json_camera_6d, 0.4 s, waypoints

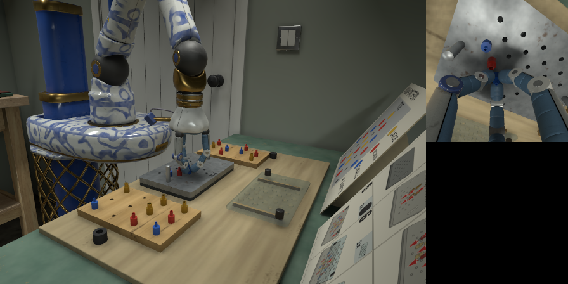R -59 60 666, -4 96 29, 49 -23 84, 7, tips 0 -12 146, 9 5 146, -10 6 146. Base. Camera 301, 3 -96 -28
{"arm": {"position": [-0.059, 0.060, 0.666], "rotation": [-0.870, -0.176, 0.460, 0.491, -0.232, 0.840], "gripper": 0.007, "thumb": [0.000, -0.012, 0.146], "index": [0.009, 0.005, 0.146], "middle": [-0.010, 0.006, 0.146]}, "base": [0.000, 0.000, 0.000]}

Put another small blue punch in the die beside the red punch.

{"arm": {"position": [-0.059, 0.064, 0.668], "rotation": [-0.871, -0.173, 0.460, 0.490, -0.229, 0.841], "gripper": 0.009, "thumb": [0.000, -0.013, 0.146], "index": [0.010, 0.005, 0.146], "middle": [-0.011, 0.006, 0.146]}, "base": [0.000, 0.000, 0.001]}
